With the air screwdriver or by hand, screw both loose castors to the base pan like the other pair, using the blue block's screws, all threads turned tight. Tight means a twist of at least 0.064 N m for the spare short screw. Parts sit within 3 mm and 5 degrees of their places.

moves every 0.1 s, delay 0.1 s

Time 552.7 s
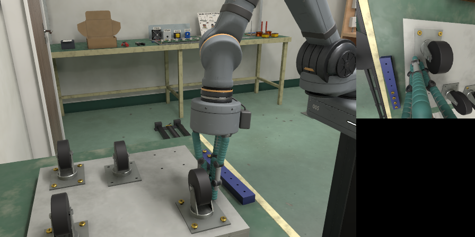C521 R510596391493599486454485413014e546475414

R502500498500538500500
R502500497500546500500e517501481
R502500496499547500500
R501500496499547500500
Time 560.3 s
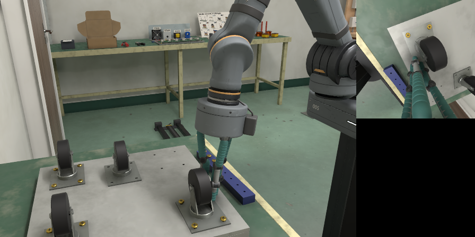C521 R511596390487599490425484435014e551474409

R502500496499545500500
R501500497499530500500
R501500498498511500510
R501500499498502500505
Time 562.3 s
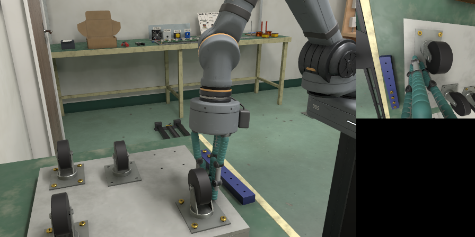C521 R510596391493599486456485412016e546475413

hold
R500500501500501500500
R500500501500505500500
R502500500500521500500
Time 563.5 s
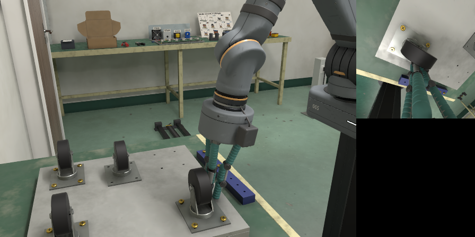C521 R510596389483599500401483498014e556476402

hold
R504500499500501499500
hold
hold
hold
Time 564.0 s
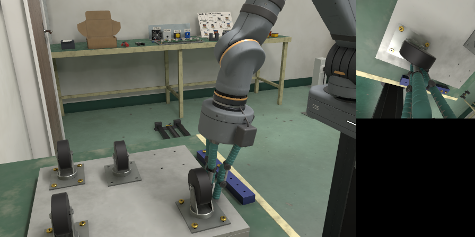C521 R510596389483599500401483500014e556476402

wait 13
R504500500500484499510
R504500502500467499506
R503500503500457499500
R498500504500452499500
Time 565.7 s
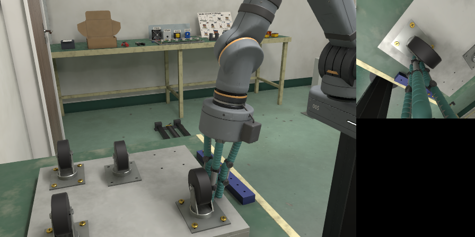C521 R512596389485599495406484468020e555475405

R496500504500451499500
R496500503500454500500
R498500501499471500500
R499500500499491500480
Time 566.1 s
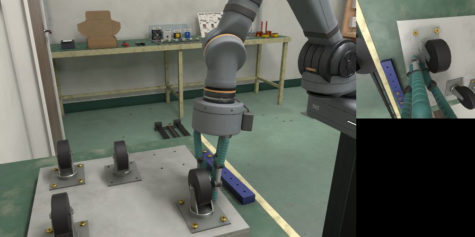C521 R510596391491599487447485417020e548474413

hold
R500500499500501500500
R500500500500502500500
hold
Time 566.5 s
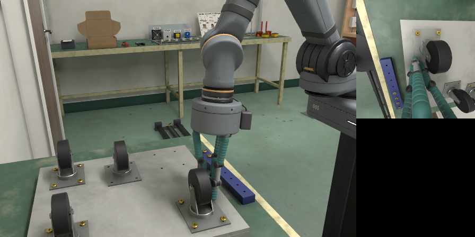C521 R510596391492599487449484415015e547474414

R500500500500502500500
R500500500500505500500
R501500499500519500500
R502500498500535500500e514500485
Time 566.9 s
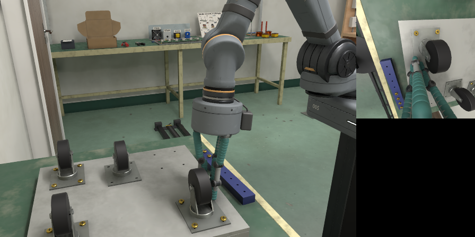C521 R510596391491599487443484420014e547474413

R502500497500543500500
R502500496500545500500
R502500496499544499500
R501500496498541500500
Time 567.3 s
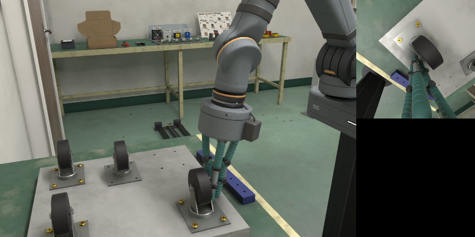C521 R511596390485599497406484470014e554475406

R501500497498526500500
R500500499499506500510
R501500501499484499505
R501500503499466499500
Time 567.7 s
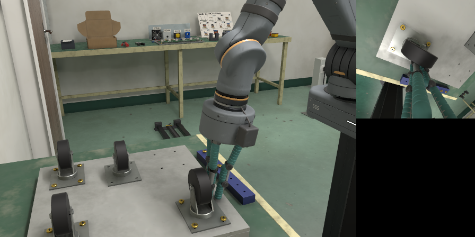C521 R511596389484599500401484495018e556476402

R499500504499456500500
R497500504499451500500
R496500503499449499500
R496500502499450499500
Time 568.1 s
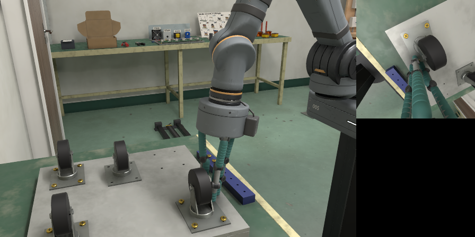C521 R511596390488599490426485434019e551474409

R498500501499467500500
R499500500499488500481
R500500499500499500500
R500500500500502500500
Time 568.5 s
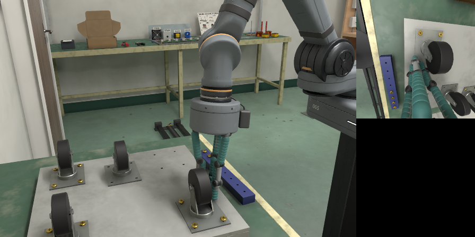C521 R510596391493599486456484411017e546475415

R500500500
R500500500500502500500
hold
R500500500500504500500e503501496
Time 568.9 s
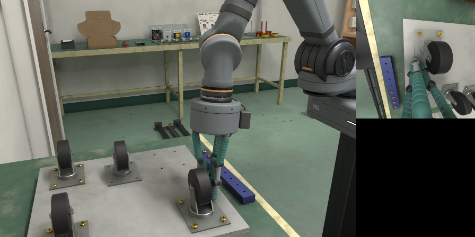C521 R510596391493599486454484412015e546474414

R501500499500519500500
R502500498500537500500
R503500497500546500500
R502500496499548499500
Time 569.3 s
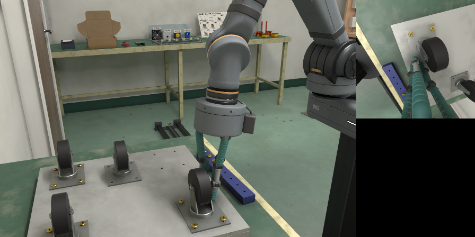C521 R511596390488599490426484435014e549474411

R502500496499547499500
R502500496499545500500
R501500497499529500500
R501500498499511499510
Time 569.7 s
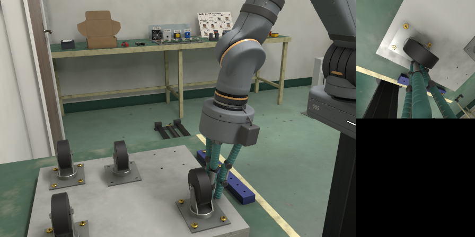C521 R511596389484599500401484495014e556476403

R501500499499502499505
hold
hold
hold
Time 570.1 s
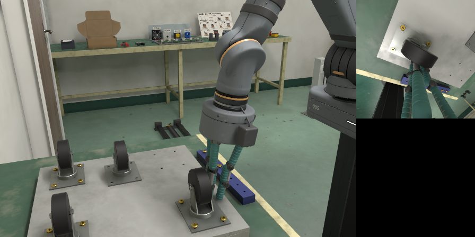C521 R512596389485599500401485500019e556476402

hold
R500500502500480500500
R500500504500459500500
R498500504499451500500
R497500504499451500500
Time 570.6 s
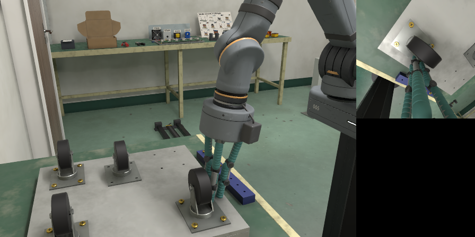C521 R512596390485599496406485471019e554475406

R497500503500451500500e484500518
R497500502500454499500
R498500501500471499500
R499500501499490500481
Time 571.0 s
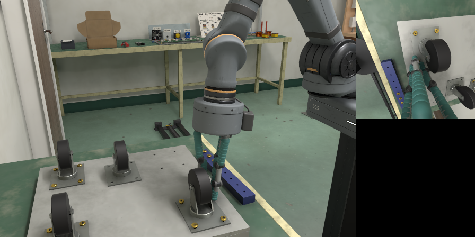C521 R511596391491599488442485420019e547474413

R500500499499500500500
hold
R500500500500502500500
hold
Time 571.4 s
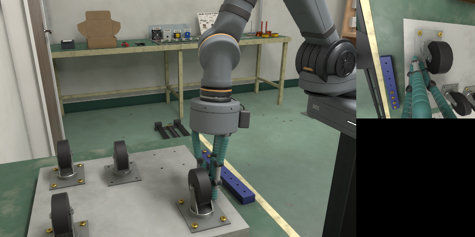C521 R510596391493599486455484412015e546475414

R500500500500501500500
R500500500500505500500
R502500499500521500500
R503500498500538500500
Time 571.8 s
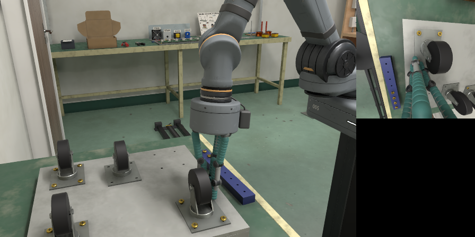C521 R510596391493599486454484413014e546475414

R503500497500546500500
R502500496500548499500
R502500495499547499500
R501500495499544500500
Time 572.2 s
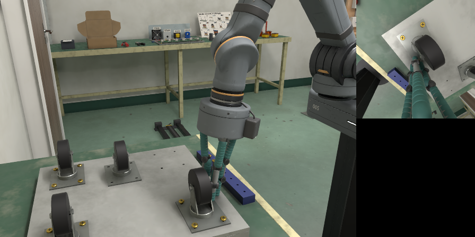C521 R511596390486599495410485459014e553475407

R501500497499528500500
R500500499498507500510
R501500501498484500505
R501500502499466500500e494496512
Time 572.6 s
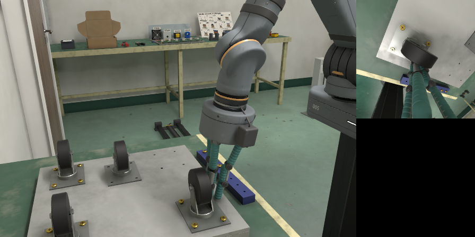C521 R511596389484599500401484498014e555476402

R499500503500456500500
R497500504500451500500
R496500503500449499500
R496500503500450499500
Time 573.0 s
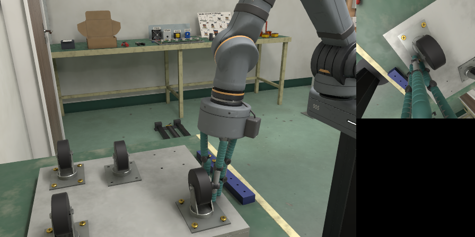C521 R511596390487599491420484442019e551474409

R498500501499467499500
R500500500499488500480
R500500499500499500500
hold
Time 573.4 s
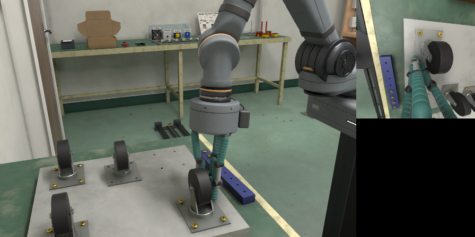C521 R510596391493599486456484412019e546474414

R500500500500502500500
hold
R500500500500502500500
R501500500500504500500
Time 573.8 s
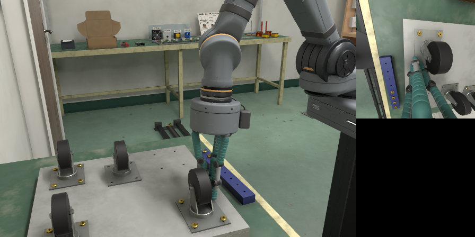C521 R510596391493599486455484412015e546475414

R502500499500519500500
R503500498500537500500
R503500497500546500500
R503500496499547499500
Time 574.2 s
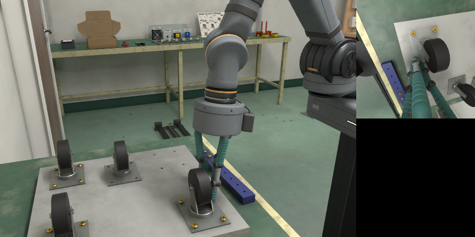C521 R511596390488599489431484429014e549474411

R502500496499547499500
R502500496499545499500
R501500497498530500500
R501500498498511500510
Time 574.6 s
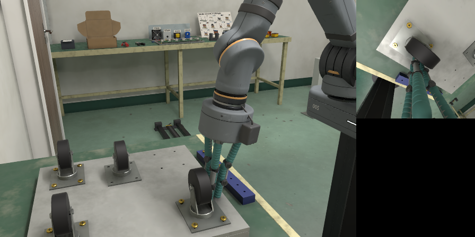C521 R511596389485599500402485490014e555476403

R501500499499502500505
hold
hold
hold
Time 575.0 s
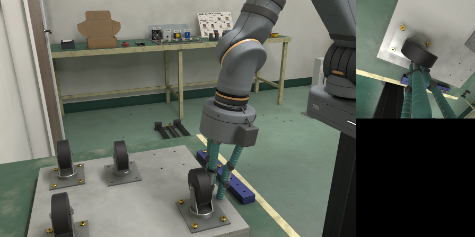C521 R512596389484599500401484500019e556476402

hold
R500500502500479500500
R501500504500459500500e492495516
R499500505499451500500e488496520
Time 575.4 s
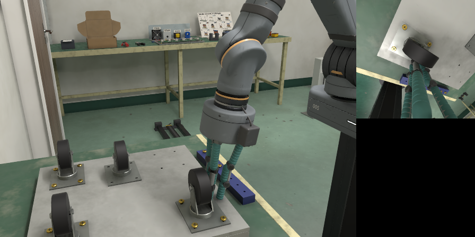C521 R512596389484599498402484488020e555475404

R498500504500451499500
R496500503500451499500
R496500502500454499500
R498500501499471500500
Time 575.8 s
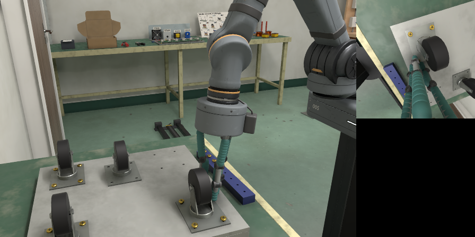C521 R511596391490599489435485425019e549474412

R500500500499490500480
R500500500500500500500
hold
R501501500500502500500
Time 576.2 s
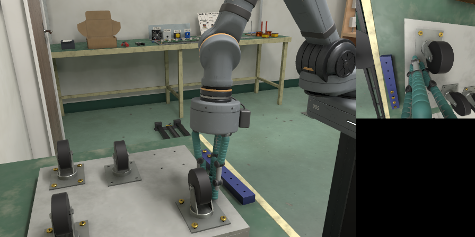C521 R510596391493599486456484412016e546475414

hold
R501500500500502500500
R501500500500505500500
R502500499500521500500
